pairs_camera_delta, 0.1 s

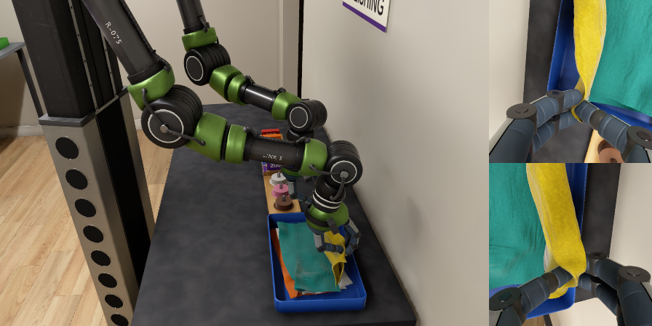R 223 195 914, 42 72 55, 88 -46 -7, 0, tips 0 -5 141, 12 7 144, -12 9 145. L 186 93 1058, 45 78 44, -89 44 12, 0, tips 0 13 142, 12 3 144, -12 1 143. Base. Camera 737, -5 -86 -50

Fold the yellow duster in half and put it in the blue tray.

R: position x=+16 y=-4 z=-2 rotation rx=+0.2 ry=+1.8 rz=-0.1 thumb thumb_x=+0 thumb_y=+18 thumb_z=-10 index index_x=+0 index_y=-16 index_z=-8 middle middle_x=+0 middle_y=-18 middle_z=-9 | L: position x=+22 y=-11 z=-6 rotation rx=+0.1 ry=+1.3 rz=-0.3 thumb thumb_x=+0 thumb_y=-21 thumb_z=-11 index index_x=+0 index_y=+17 index_z=-11 middle middle_x=+0 middle_y=+14 middle_z=-8 | base forward=+0 left=+0 turn_left=+0.0
